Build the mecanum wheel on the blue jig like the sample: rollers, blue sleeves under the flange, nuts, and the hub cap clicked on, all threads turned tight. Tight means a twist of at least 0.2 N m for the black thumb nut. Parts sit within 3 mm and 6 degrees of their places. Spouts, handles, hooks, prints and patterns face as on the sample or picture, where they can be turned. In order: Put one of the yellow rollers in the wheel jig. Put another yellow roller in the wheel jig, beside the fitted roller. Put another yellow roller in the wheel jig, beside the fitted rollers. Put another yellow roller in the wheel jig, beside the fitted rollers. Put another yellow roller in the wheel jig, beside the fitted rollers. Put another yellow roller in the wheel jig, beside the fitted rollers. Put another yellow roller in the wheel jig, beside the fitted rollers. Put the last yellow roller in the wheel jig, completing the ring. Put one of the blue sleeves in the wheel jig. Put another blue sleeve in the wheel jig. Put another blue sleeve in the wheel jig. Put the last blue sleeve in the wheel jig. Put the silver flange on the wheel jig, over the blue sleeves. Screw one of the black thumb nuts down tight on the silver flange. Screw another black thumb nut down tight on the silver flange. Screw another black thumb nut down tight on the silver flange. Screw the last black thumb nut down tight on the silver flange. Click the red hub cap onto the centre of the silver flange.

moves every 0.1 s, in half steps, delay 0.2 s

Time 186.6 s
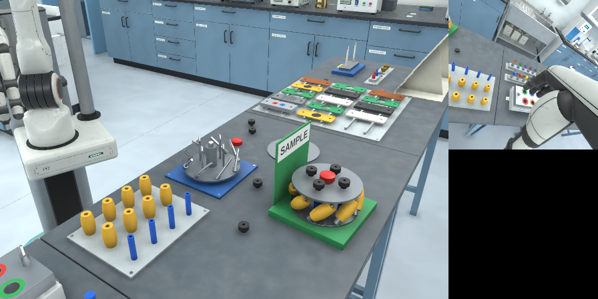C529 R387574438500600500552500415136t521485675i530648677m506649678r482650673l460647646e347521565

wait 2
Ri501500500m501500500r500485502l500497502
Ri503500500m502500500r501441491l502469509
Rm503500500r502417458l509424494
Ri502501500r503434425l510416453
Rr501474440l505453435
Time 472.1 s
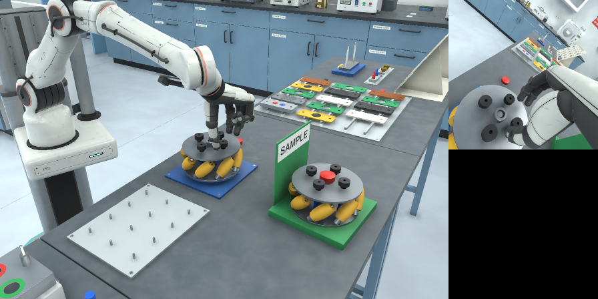C529 R500625493505599509551490586061t527522677i534604678m509604677r486557594l469555585e401545514

R484492523t497510499
R488488533t498511499
R498486534t497511499
R514492529t497510498
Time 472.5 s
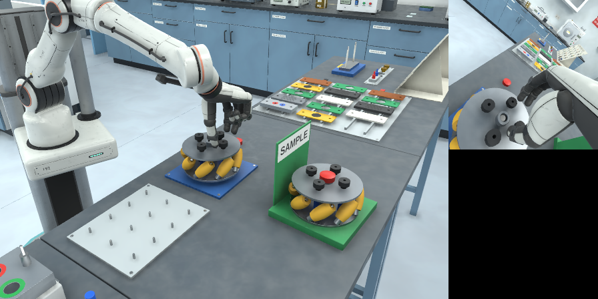C529 R498624496505599509551490585058t525525677i534604678m509604677r486557594l469555585e399543516

R526502522t497506499
R530508504t499499500
R527506486t500495501
R520502475t500494500
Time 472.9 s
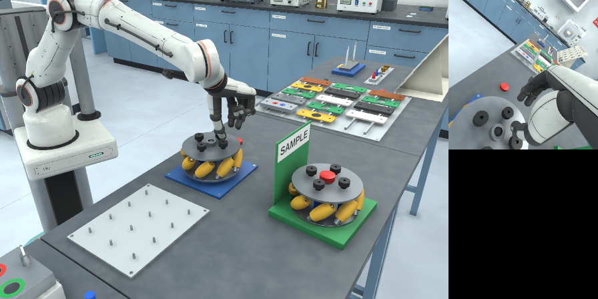C529 R503624501505599509551490586048t521535676i534604678m509604677r486557594l469555585e400542518

R512502471500500500500t499493500
R500500470t498491501
R490500471t498488502
R478500475t500487502
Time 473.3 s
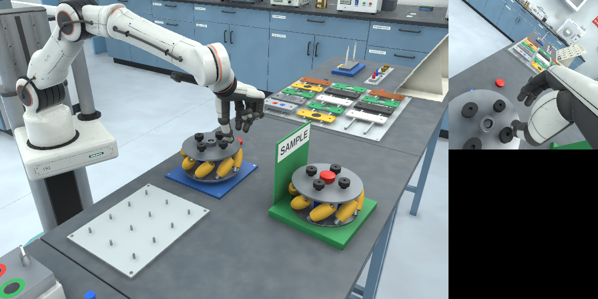C529 R507625497504599509551490586046t522536675i534604678m509604677r486557594l469555585e405548515

R469502484t502486502
R464500496t505488501
R464500508t508494501
R469496518t508500500
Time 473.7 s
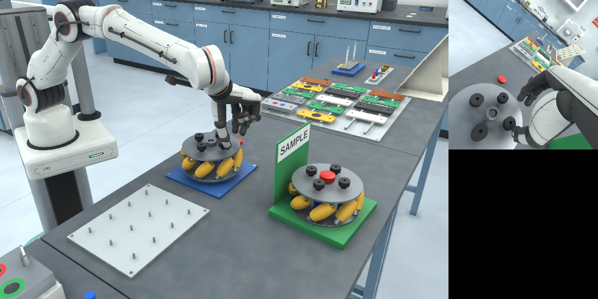C529 R504625492505599509551490586059t516524677i534604678m509604677r486557594l469555585e404548513

R476494526t506504500
R486488531t503506500
R496486532t501506500
R512494529t498506500
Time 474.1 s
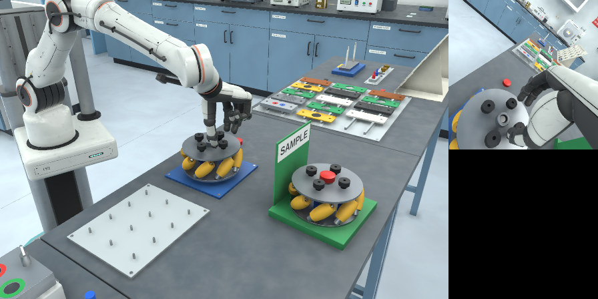C529 R498624496505599509551490585062t524521677i534604678m509604677r486557594l469555585e399543516

R525504520t497504499
R532510502t497503499
R529510482
R522504472t496499500
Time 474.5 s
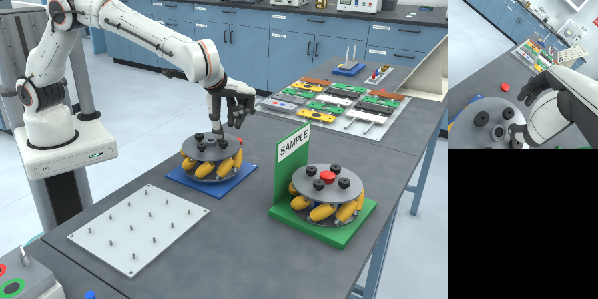C529 R502624502504600509551490585054t524529676i534604678m509604677r486557594l469555585e400542518

R512500467t495496501
R502500468t495492501
R492500468t497489502
R480500475t499488502
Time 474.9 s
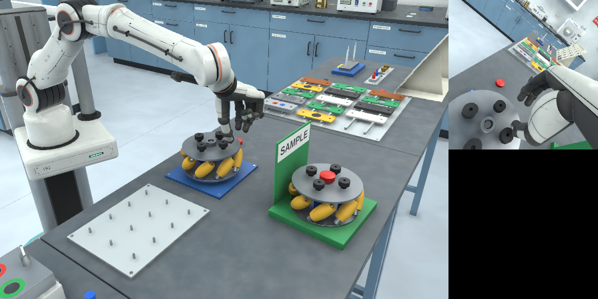C529 R507625497504599509551490585047t521536675i534604678m509604677r486557594l469555585e405548515

R469500484t502489501
R466500496t504492501
R464498508t507495501
R469496518t508500501
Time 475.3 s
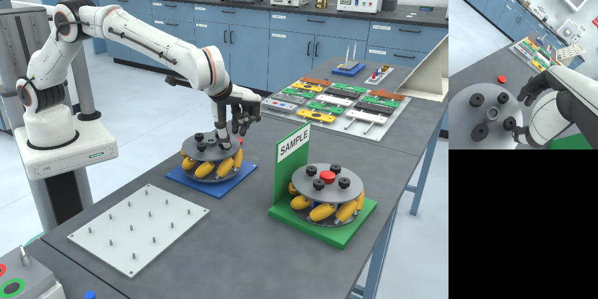C529 R504625492505599509551490586058t515525677i534604678m509604677r486557594l469555585e404548513

R474492524t508504500
R484488531t507507499
R494484534t504509499
R512492531t501507499
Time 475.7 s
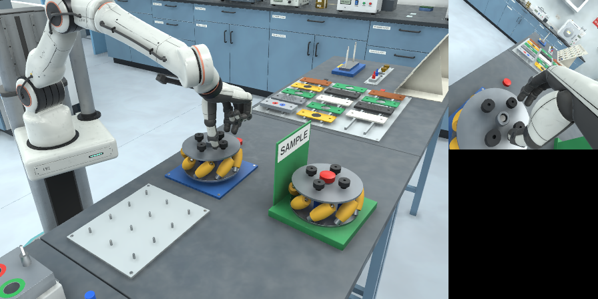C529 R498625496505599509551490585062t523521677i534604678m509604677r486557594l469555585e399543515

R528502522t498504500
R532512502t497502500
R529510484t497500500
R522504472
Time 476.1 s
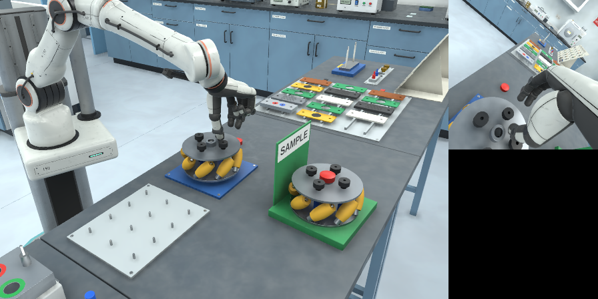C529 R503624502504600509551490586054t524529676i534604678m509604677r486557594l469555585e400542518

R514500469t496495500
R502500466t496493501
R490500467t497490501
R476500474t499489501
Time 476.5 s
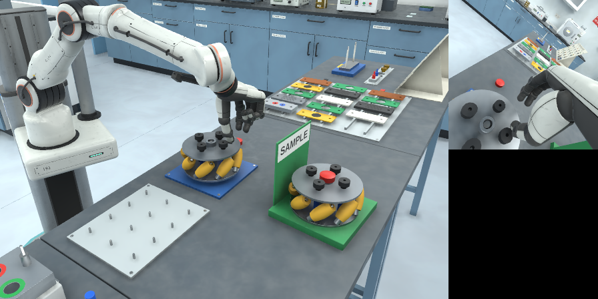C529 R508625497504599509551490585048t521535675i534604678m509604677r486557594l469555585e405548515

R469500482t501490501
R464498496t504492501
R464498506t506496501
R477498510t507500501
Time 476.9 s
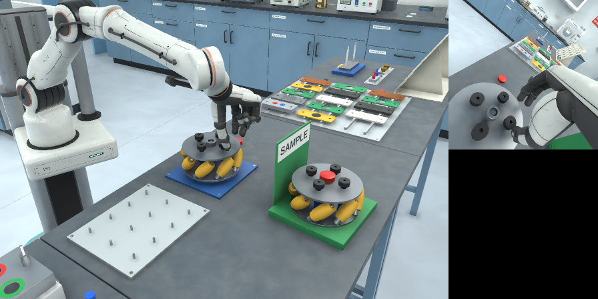C529 R504625492505599509551490586058t516525676i534604678m509604677r486557594l469555585e404549512

Rt507503501
Rt504505500
Rt503507500
R494496502t502508499
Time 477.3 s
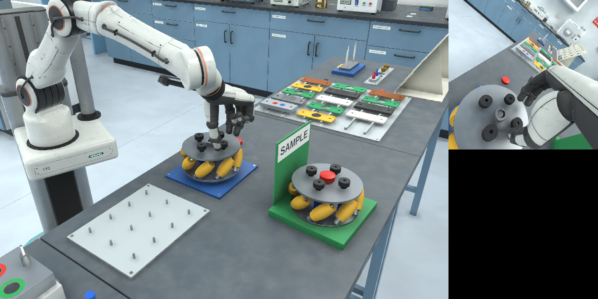C529 R500625493505599509551490586062t522521677i534604678m509604677r486557594l469555585e401545514

R487494511t502509499
R481492521t501510499
R486486531t501510499
R498484536t500510499
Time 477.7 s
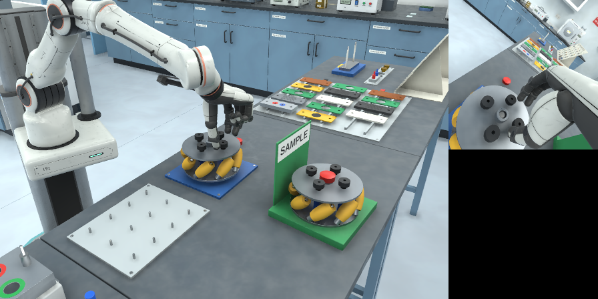C529 R499625494505599509551490586059t523524677i534604678m509604677r486557594l469555585e400544514

R514492533
R528504522t499500500
R532510502t498496500
R531510486t498495500
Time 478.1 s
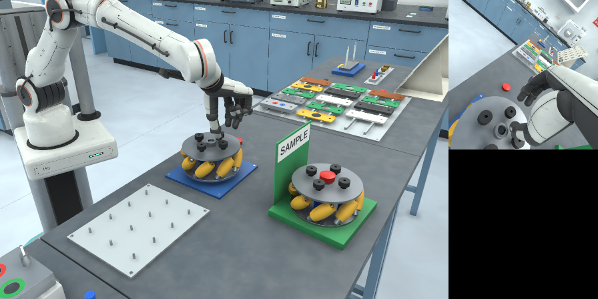C529 R500623501505599509551490586049t523533676i534604678m509604677r486557594l469555585e399541518

R522504474
R514500469t498494501
R502500466t497492501
R490500467t498490501
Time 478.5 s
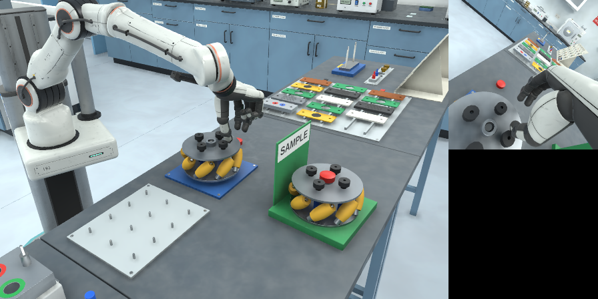C529 R507625498504599509551490585048t523535675i534604678m509604677r486557594l469555585e405547515

R476498474t500489501
R467500482t501490501
R464500496t503492502
R462498509t506495501
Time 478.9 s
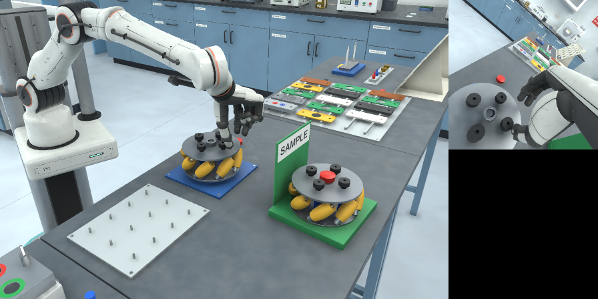C529 R505625492505599509551490586054t517529676i534604678m509604677r486557594l469555585e405550512

R469494518t505500501
R476492526t504503500
R486486533t502504500
R498484534t501506500
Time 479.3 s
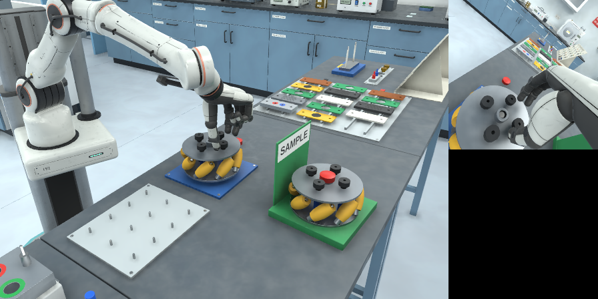C529 R499625494505599509551490585062t522521677i534604678m509604677r486557594l469555585e400544514

R514492529t500506499
R528504522t499504499
R532510504t498502499
R531510486
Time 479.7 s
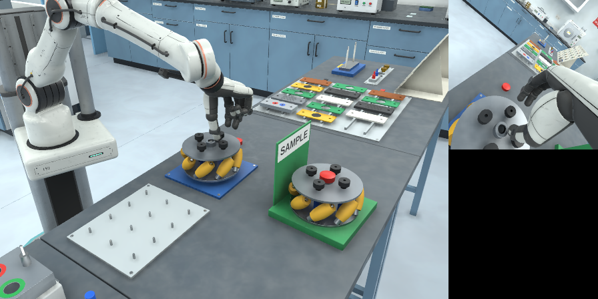C529 R500623501505599509551490585055t523528677i534604678m509604677r486557594l469555585e399541518

R524506472
R514502467t496496501
R502500466t496493501
R490500467t497490501
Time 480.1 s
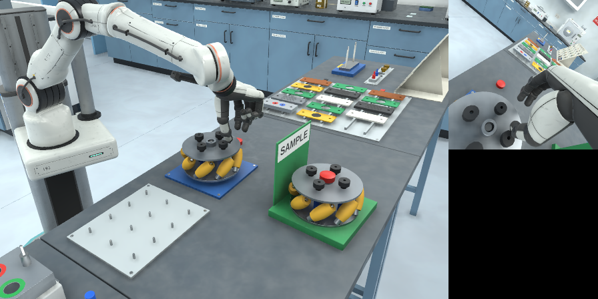C529 R507625498504599509551490585048t523535675i534604678m509604677r486557594l469555585e405547515

R476498474t500489501
R469498484t502491501
R464498498
R466498506t505498501
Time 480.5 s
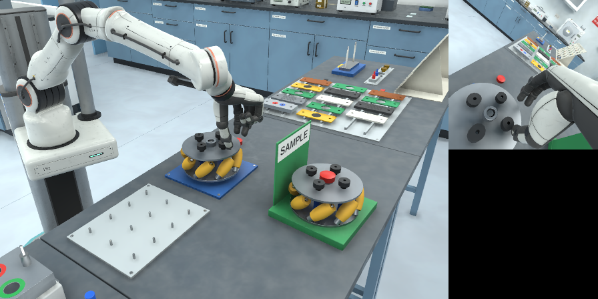C529 R505625492505599509551490586056t517527676i534604678m509604677r486557594l469555585e405549512

R478498507t505501501
Rt505504500
Rt504505500
Rt503506499
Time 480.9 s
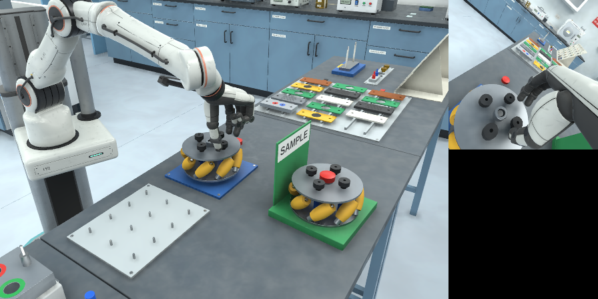C529 R500625493505599509551490586061t520521677i534604678m509604677r486557594l469555585e401545514

R494496504t502507499
R489494513t501508499
R484492523t501509499
R486486533
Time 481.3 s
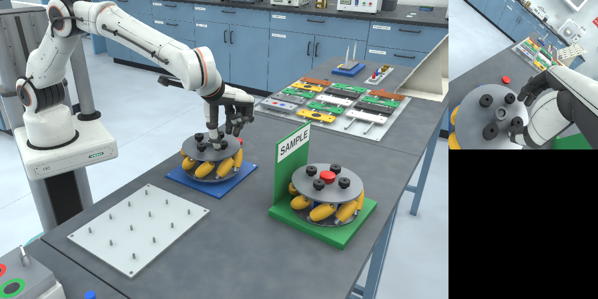C529 R500625493505599509551490586059t522523677i534604678m509604677r486557594l469555585e401545514

R497484538t501510499
R514492533t499508499
R528504522t499501500
R534510502t499497500
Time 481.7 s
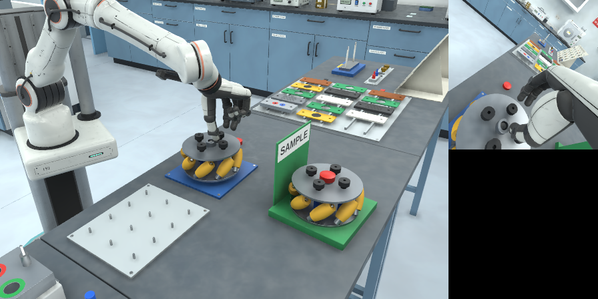C529 R499623500505599509551490585051t523532676i534604678m509604677r486557594l469555585e398541517

R531508486t499496500
R522504474
R512500469t497494501
R502500466t497492501
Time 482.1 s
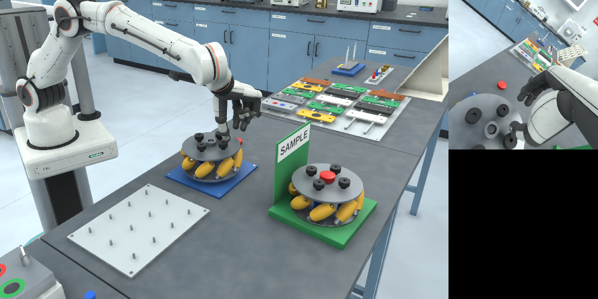C529 R506625500504599509551490585049t524534675i534604678m509604677r486557594l469555585e403546516

R490500467t497489502
R478500469t497486502
R467502482t501487502
R464498498t503490501
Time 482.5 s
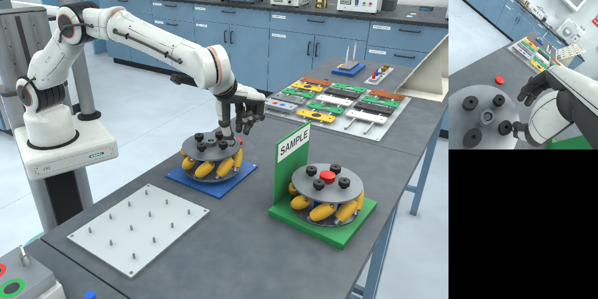C529 R507625493505599509551490586051t518532676i534604678m509604677r486557594l469555585e406550513

R466496508t504496501
R478496507t504500500
Rt503503500
Rt502505500
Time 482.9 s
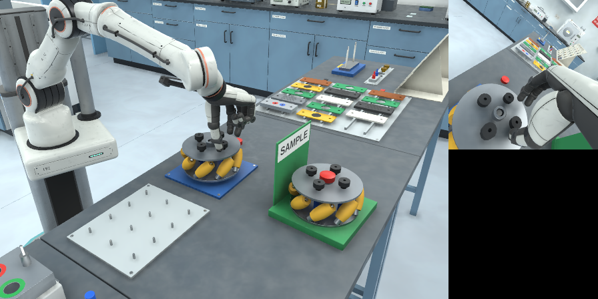C529 R500625493505599509551490585062t520520677i534604678m509604677r486557594l469555585e401546513

Rt501505500
Rt501506499
Rt501507499
R498498502500496500500t500503499i500495500m500495500
R496498500498492500500i500489500m500490500
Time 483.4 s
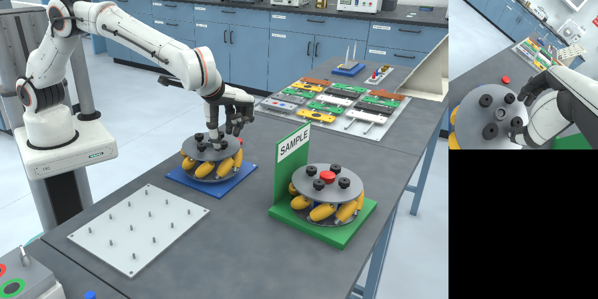C529 R500625492505599509551490585060t522523677i534604678m509604677r486557594l469555585e401545514

R496498496496486500500i500489500m500489500
R495496492494480502500t499506500i500503500m500503500r500500499l501500499
R495496490492478503500t500510499i499504499m500504499r500500496l501501497
R493498490492476503500t500519498i499496499m499497499r500500496l501501496
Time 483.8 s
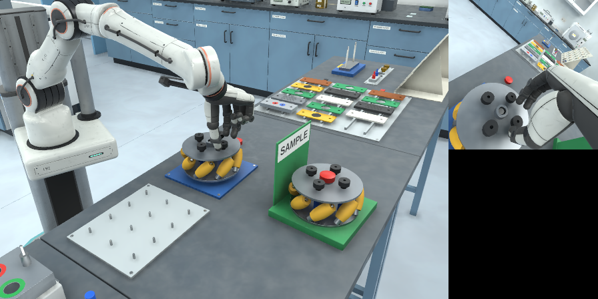C529 R500625492504600507544492589048t522524677i534594678m509594678r486557594l469555585e402547513

R491498491494476502500t501517497m499492498r500500496l501501496
R493502492494478504500i500494499r500500496l501501496
R496502496494480502500t500510498i500495499m500495499r500500496l501501497
R496504498496486502500r500501496l500501497
